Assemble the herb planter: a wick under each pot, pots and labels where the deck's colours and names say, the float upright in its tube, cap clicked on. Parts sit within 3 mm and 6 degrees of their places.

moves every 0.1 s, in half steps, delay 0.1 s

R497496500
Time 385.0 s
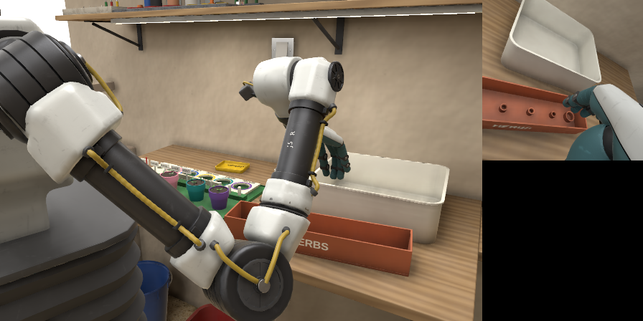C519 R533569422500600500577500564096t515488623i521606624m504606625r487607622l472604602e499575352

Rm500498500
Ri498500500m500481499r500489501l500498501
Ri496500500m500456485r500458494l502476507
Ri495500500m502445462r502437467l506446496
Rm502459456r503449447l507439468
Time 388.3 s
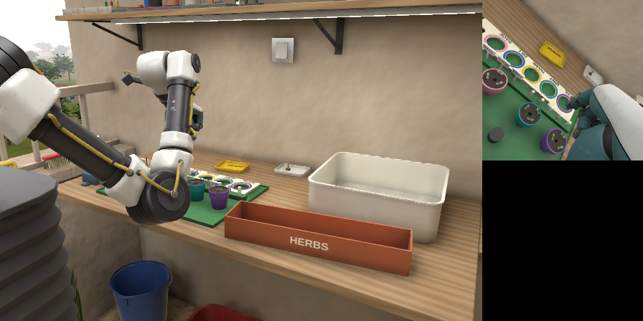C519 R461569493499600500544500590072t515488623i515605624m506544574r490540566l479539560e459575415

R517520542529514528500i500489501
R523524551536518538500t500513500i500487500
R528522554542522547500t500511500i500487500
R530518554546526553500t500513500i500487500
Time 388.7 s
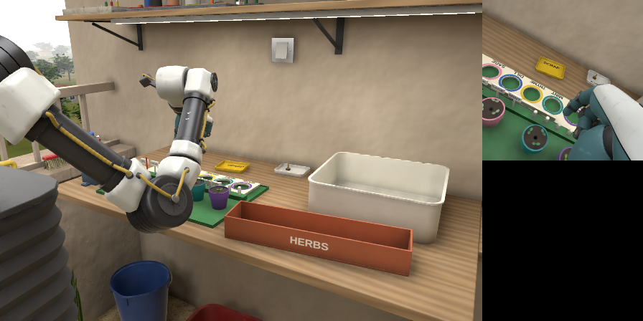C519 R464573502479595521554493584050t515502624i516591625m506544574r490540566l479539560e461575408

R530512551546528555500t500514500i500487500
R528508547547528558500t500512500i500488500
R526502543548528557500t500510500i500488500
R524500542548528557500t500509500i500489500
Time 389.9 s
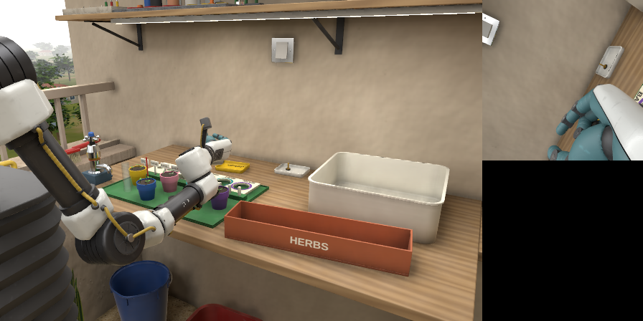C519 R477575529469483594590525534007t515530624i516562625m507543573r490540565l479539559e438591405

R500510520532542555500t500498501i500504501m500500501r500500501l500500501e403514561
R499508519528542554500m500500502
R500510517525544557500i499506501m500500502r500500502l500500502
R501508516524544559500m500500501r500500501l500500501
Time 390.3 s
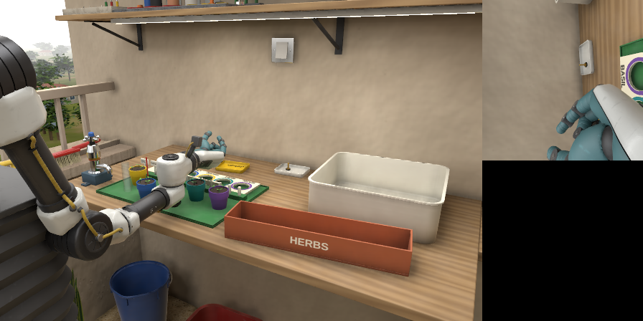C519 R479577533509459591582554517009t515529624i516564625m507543573r490540566l479539559e419594417

R498510513520538558500
R496504509512524538500
hold
R498496499500502503500
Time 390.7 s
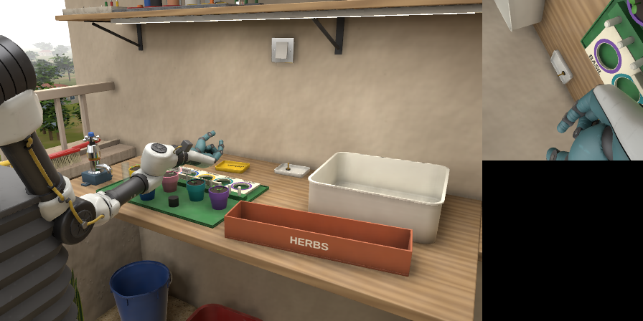C519 R481579535541457581563577508011t515528625i515565625m507543574r490540566l478539560e406591428

hold
hold
hold
R497496500
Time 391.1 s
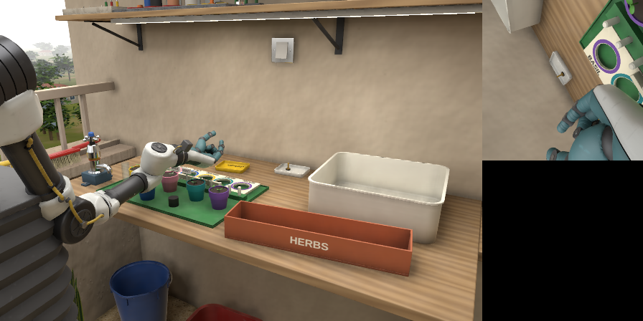C519 R481579535542458580563577508011t515528625i515565625m507543574r490540566l478539560e406591429

R500496500
R508494499500504503500
R520490500504508508500
R533486502507512515500
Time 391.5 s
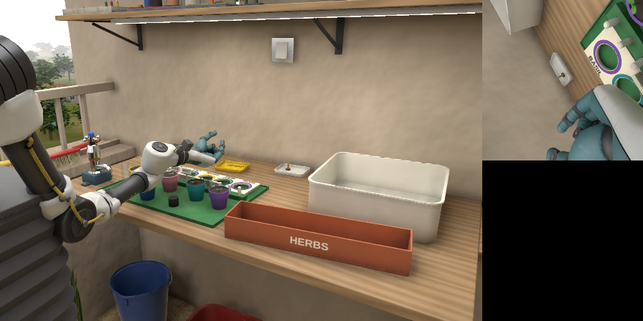C519 R482579535544458580562578507011t515528625i515565625m507543574r490540566l478539560e406591429

R542486503508514520500
R548486505509516526500
R548488505508516530500
R543490506508516533500
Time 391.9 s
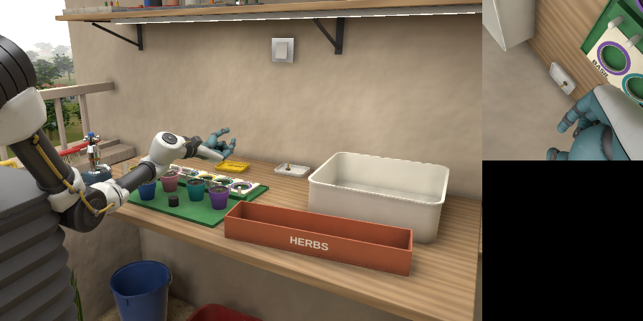C519 R492577535557461572550586506011t515528625i515565625m507543574r490540566l478539560e411588435

R535494506507516535500
R525498506507516535500
R517500507507516535500
R509502509506516533500
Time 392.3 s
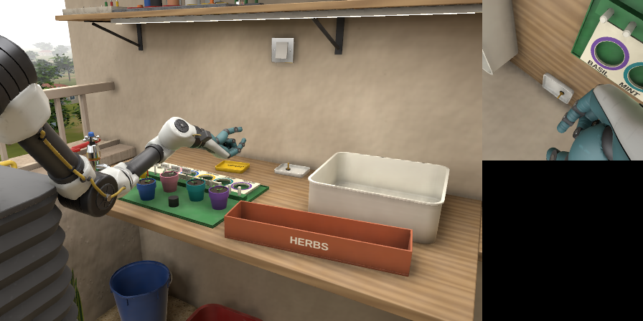C519 R500577536573473563529596507011t515528625i515565625m507543574r490540566l478539560e415583442

R504504508506516533500
R497506505506516533500
R490508503506516533500
R485506504506516533500
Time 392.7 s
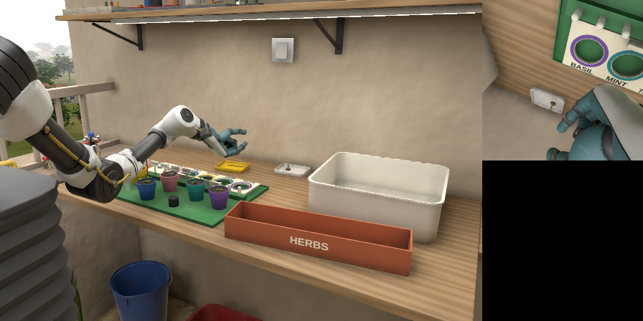C519 R501580538584490553506599509011t515528625i515565625m507543574r490540566l478539560e417578448

R483508503506518533500
R479508502506518533500
R477508501506518533500
R477508501506518533500
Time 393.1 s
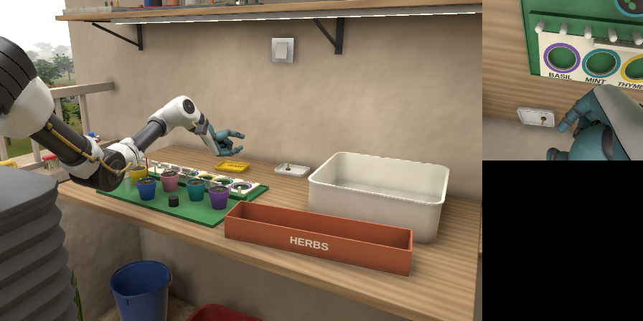C519 R498583538590509543484598513011t515528625i515565625m507543574r490540566l478539560e418573453

R477508498504518532500
R477508498504518532500
R476506500506518533500
R476504500506518533500
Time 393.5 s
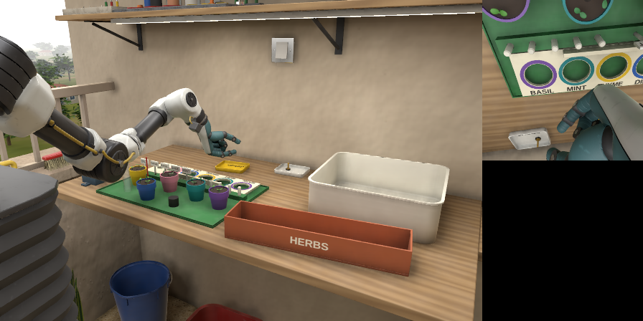C519 R494586537590528532464591520011t515528625i515565625m507543574r490540566l478539560e418569457

R477506498506518533500
R477504498506518533500
R478504499506518533500
R478502499506516533500
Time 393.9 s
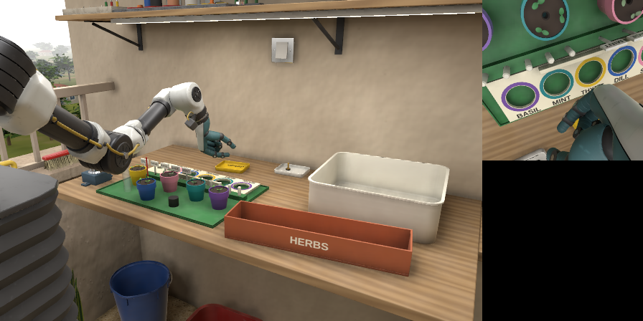C519 R489589537585548522447580529011t515528625i515565625m507543574r490540566l478539560e421565459

R477504498504516532500
R477502498504516532500
R477502498503518534500
R477502498503518534500
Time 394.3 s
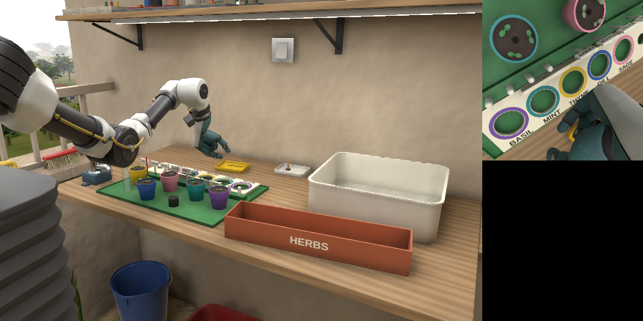C519 R485591537574566515434565538011t515528625i515565625m507543574r490540566l478539560e424562461

R477502498503518534500
R476504495503518534500
R478502496504518532500
R475504497504518532500
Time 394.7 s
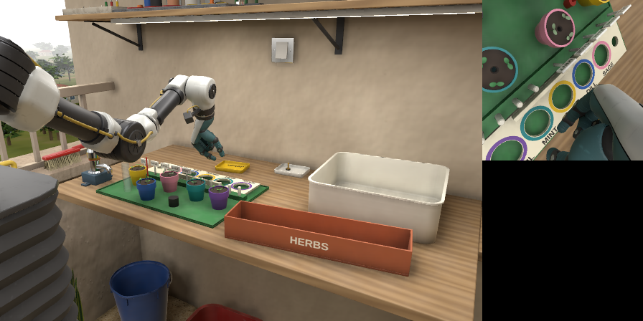C519 R480593536557582507426547548011t515528625i515565625m507543574r490540566l478539560e429559461

R476504495503518534500
R476506495503518534500
R478506496501518533500
R476506495501518533500
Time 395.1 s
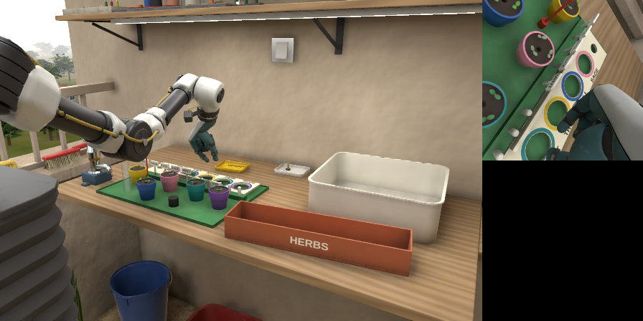C519 R475595535537593503424528559011t515528625i515565625m507543574r490540566l478539560e433558460

R477504498501518533500
R477504498503516534500
R478502496503516534500
R481500496502514528500
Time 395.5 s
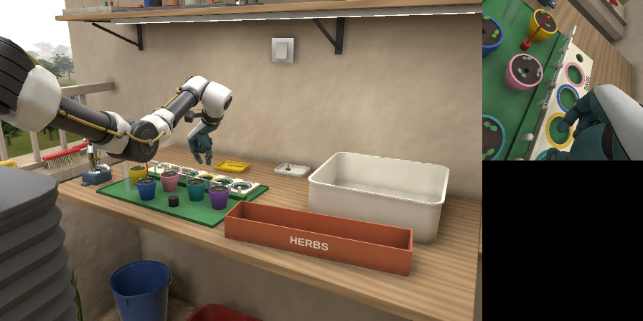C519 R470597535515599500427510568011t515528625i515565625m507543574r490540566l478539560e436558458

R485498497501512523500
R488498499501508513500
hold
hold
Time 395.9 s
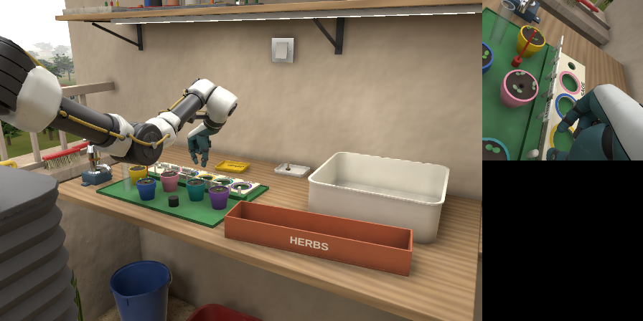C519 R467597535501600500432501573011t515528625i515565625m507543574r490540566l478539560e439559456

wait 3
R497494498
R497492498
hold
hold
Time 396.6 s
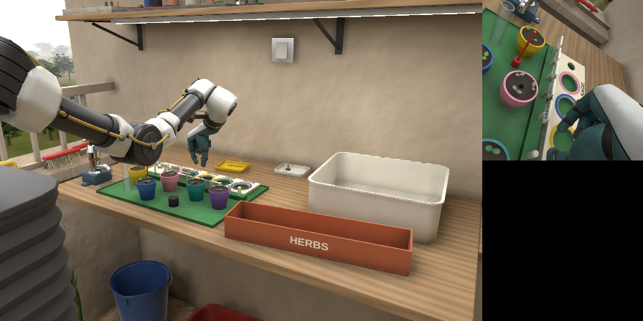C519 R467597535501600500432501573011t515528625i515565625m507543574r490540566l478539560e439560456

R503512490499500502500t500502500i500499500
R508528481t500505499i500498500r500500499l501500499
R508536481t500509498i501493499m500500497r500500497l501500497
R503530490500502500500t500503500i500498500m499500500r500500499l501500500
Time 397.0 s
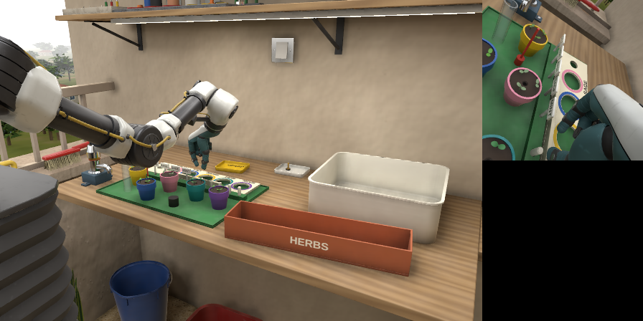C519 R468600533500600500432501573009t515530624i515564625m507543574r490540566l479539560e440561455

R498516496t500497500i500501500r500500501l500500501
R496504499t500495501m500500502
hold
hold
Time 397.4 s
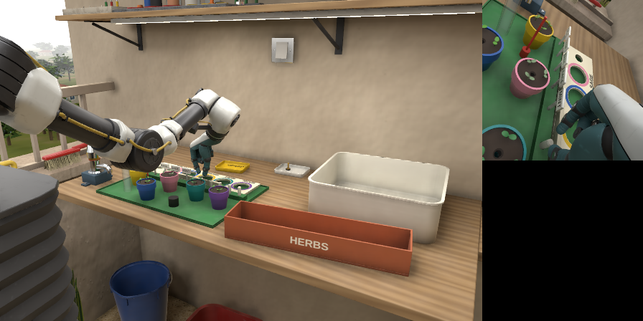C519 R468604532500600500433500574007t515531624i516563625m506543574r490540566l479539559e440562453

hold
R498510499
R498524499
R498528499
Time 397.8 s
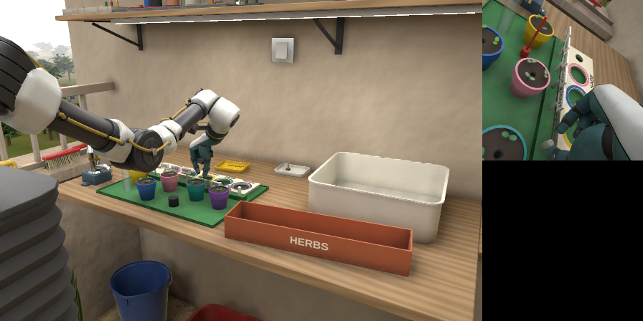C519 R468605532500600500432500574008t515530624i516563625m506543574r490540566l479539560e440562453

R498522499t500506500i500497500
R496512499
Ri500497500
R497498498t500505500i500496501
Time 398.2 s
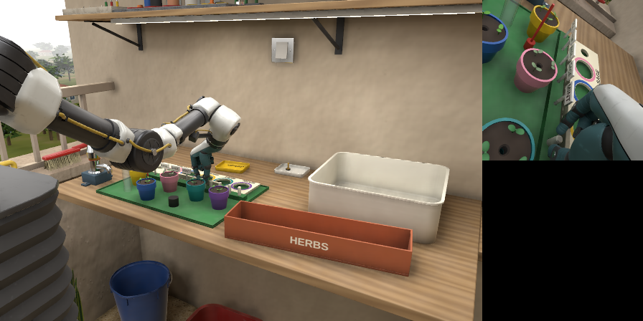C519 R468611532500600500432500574003t515534624i516561625m506543574r490540566l479539560e439563453

Rt500504500
Rt500505500i501495500
Rt500503499i501495498
Rt501507497i502491496m500500497r500500497l500500498
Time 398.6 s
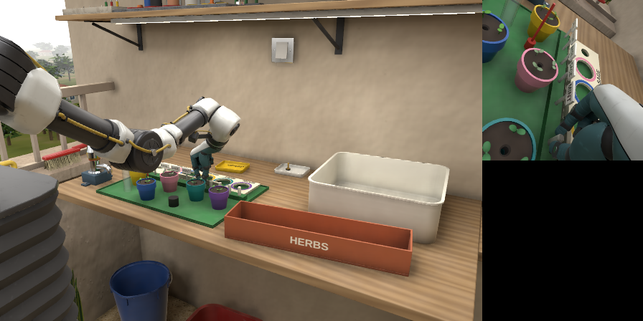C519 R468611532500600500432500574000t515537625i516559626m506543574r490540566l479539560e439563453

Rt501509496i501491496l501500497
Rt501510496i501491497m500500497r500500497
R497488500t501510497m500500497r500500497l501501497
R496476499m500500497r500500497
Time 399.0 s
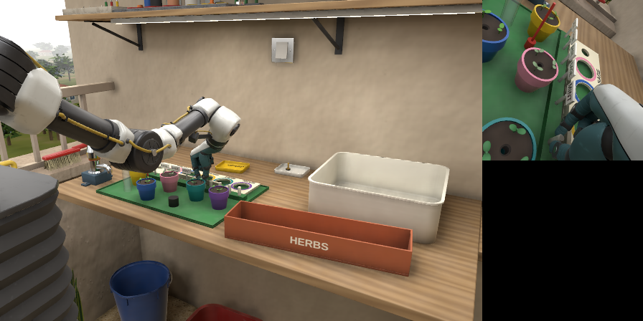C519 R468611532500600500432500574000t515538624i516558625m507544572r490540563l479539557e439563453

R500456497502502501500m500500497r500500497l500500498
R502442494502508501500m500500497r500500497l500500498
R511434481500518500500
R526440464500526500500m500500497r500501497l500501498
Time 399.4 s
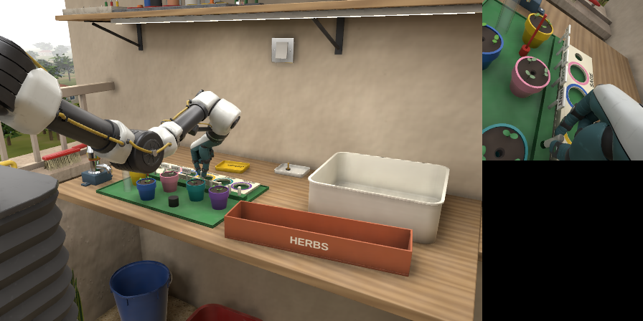C519 R469604532500600500434500575000t515538624i516558625m507544568r490540560l479540554e440563452

R539450449500534500500
R545462444500538500500m500500497l500501498
R542474444499538502500r499501499
R543482447499538502500
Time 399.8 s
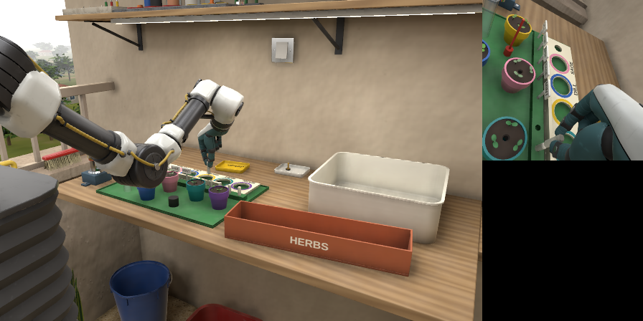C519 R476594523500600501452500588000t515538624i516558625m507544565r491541557l479541552e443570444

R539488449500540500500m500501499r499501499l500501499
R539490449498540499500
R535492451498538499500
R533492450500538500500
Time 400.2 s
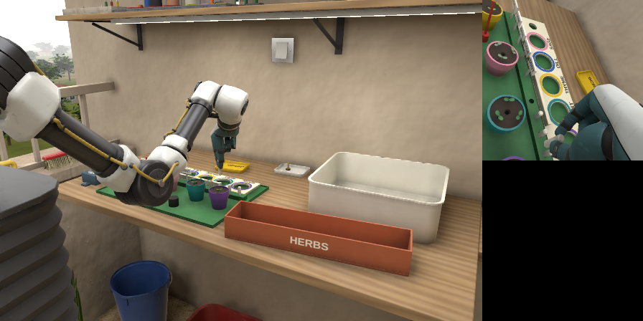C519 R485591512500600500478500598000t515538624i516558625m507545563r490542556l478542551e448575433

R529492449500538500500
R526492447500540500500
R521492446500538500500
R518494444498538499500
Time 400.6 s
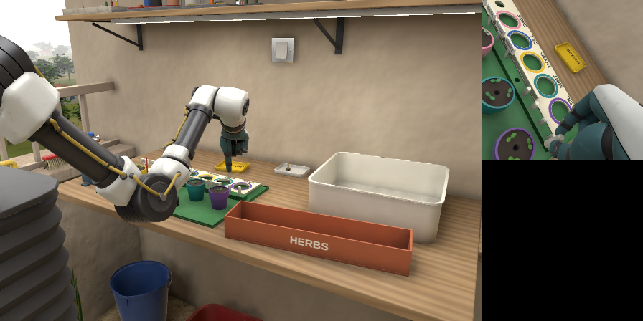C519 R492590502500600500506500600000t515538624i516558625m507545563r490542556l478542551e451579421

R515494442498538499500
R515494442500540500500
R515492442500540500500
R514494439500540500500
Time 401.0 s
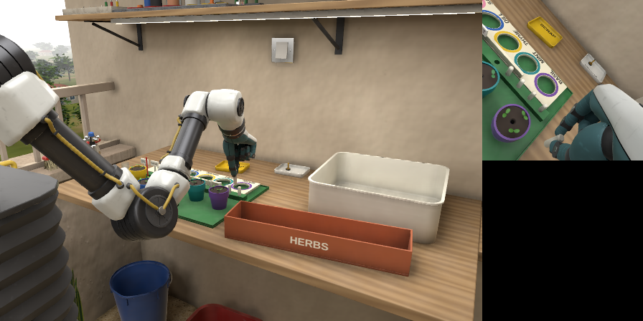C519 R496590491500600500532500595000t515538624i516558625m507545563r490542556l478542551e453581409

R514498439499538502500
R517504436499538502500
R518514434500538500500
R517524436498538499500
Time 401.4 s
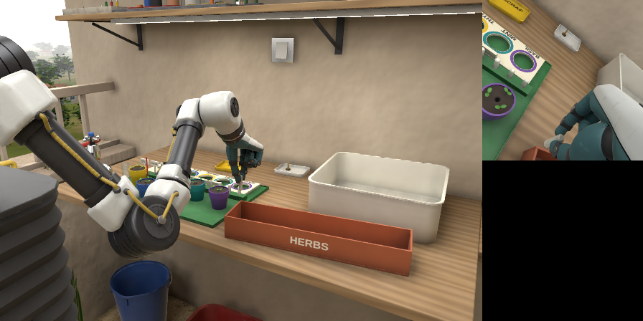C519 R499590478499600500557500582000t515538624i516558625m507545563r490542556l478542551e456580394

R514536443498536499500
R510548458500530500500
R504552473500524500500
R502544487500516500500
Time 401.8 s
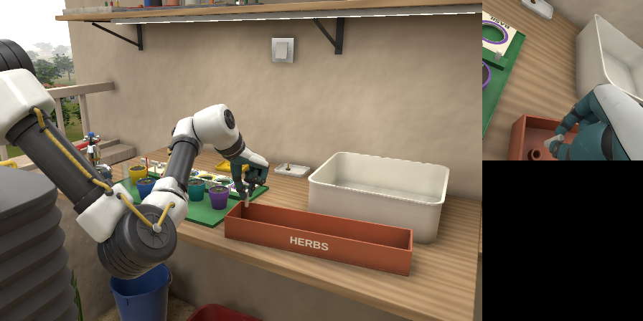C519 R503597466500600500575500566000t515538624i516558625m507545563r490542556l478542551e456579381

R498528496500510500500
hold
hold
R499496502498500499500
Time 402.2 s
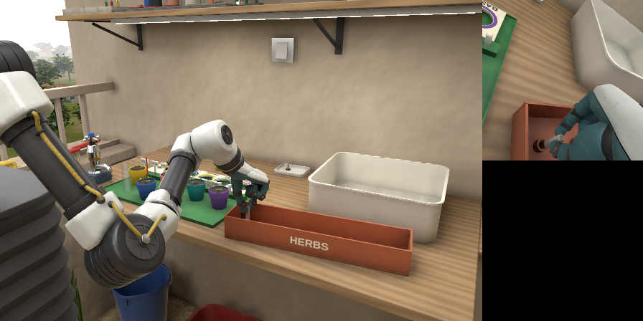C519 R503604465499600501581500559000t515538624i516558625m507545563r490542556l478542551e452582380

hold
hold
hold
hold
hold
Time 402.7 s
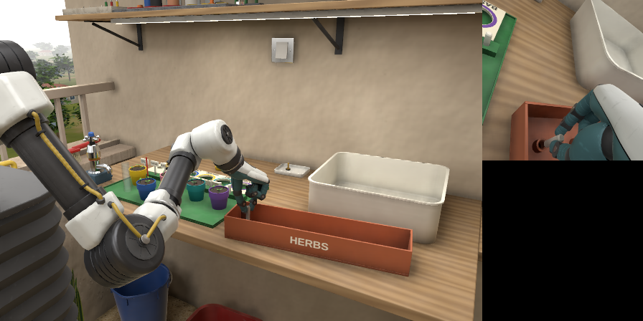C519 R503604465500600500581500559000t515538624i516558625m507545563r490542556l478542551e452582381

R498498503
hold
hold
hold
R497506500501500498500
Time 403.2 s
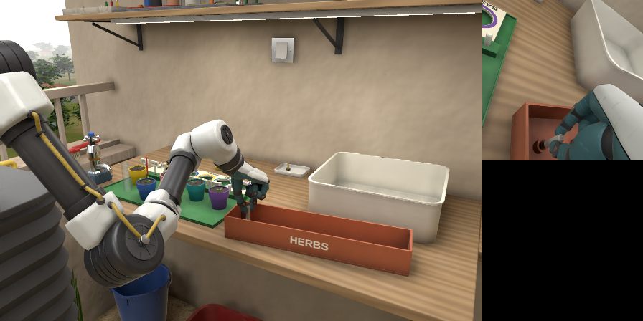C519 R503604465500600500581500559000t515538624i516558625m507545563r490542556l478542551e452583381

R496514499503500495500
R496520499
R497520500
R497522500
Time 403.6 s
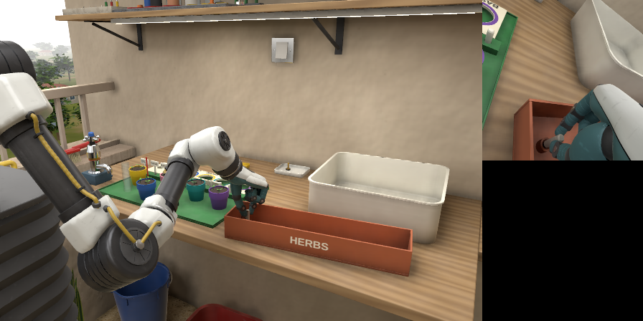C519 R503607465502600502581498559000t515538624i516558625m507545563r490542556l478542551e449584380

R497520500
hold
hold
R499498502
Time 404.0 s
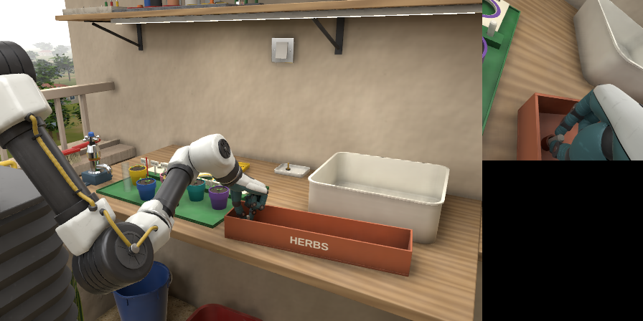C519 R503611465502600502581498559000t515538624i516558625m507545563r490542556l478542551e447585380

hold
hold
Rt501505499i501495499r500501500
Rt501500500i500499500r500500499
Rt500498500i500502500r500499500
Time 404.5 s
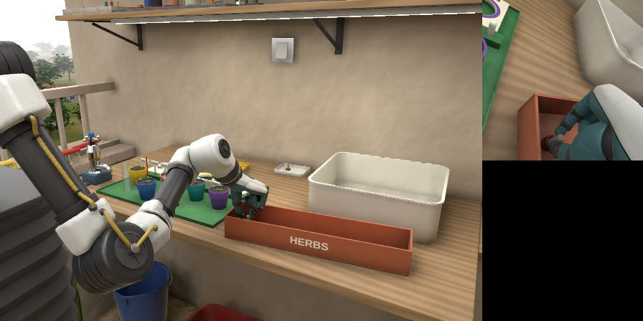C519 R503611465502600502581498559000t515538624i516558626m507545563r490542556l478542551e447585380

Rt500496500i500504500r500499500
Rt500493500i499506500m500500502r500499502l500499501
Ri499505500m500501504r500499506l501498505
Rt500496500i500502500m500499507r500499505l500498504
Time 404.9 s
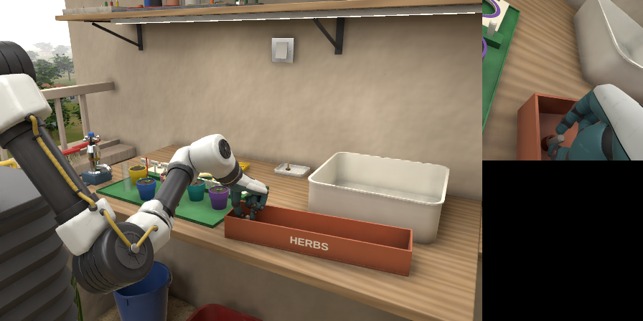C519 R503611465502600502581498559007t515532625i515563626m507545564r490541557l478541551e447585380

Rm500499504l501498506
Ri500499500m499497505r500501504
Rm499499504l501499504
Rr500501503
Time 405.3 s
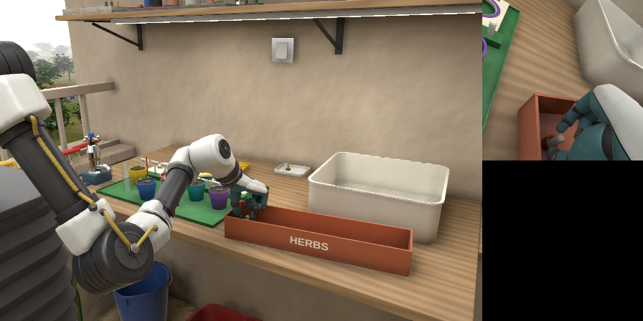C519 R503611465502600502581498559009t515530624i516564626m506543571r490540563l479539558e447585380

Rr500500502
Rm500501502
R497494500
R497474500
R498454503500496500500t500501500
